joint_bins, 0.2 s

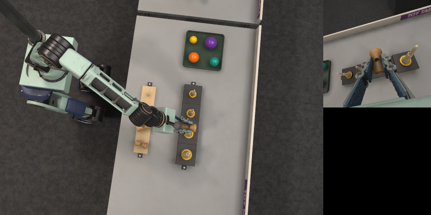R joints 17 27 -11 86 -141 -36 -51, 694 -219 233, 65 1 -76, 2 -100 0, 23. Torso joints 291. Base. Camera 609 -371 1499, -3 17 -98, 99 13 0

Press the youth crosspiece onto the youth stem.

129 136 127 118 129 125 130 0 128 128 128 128
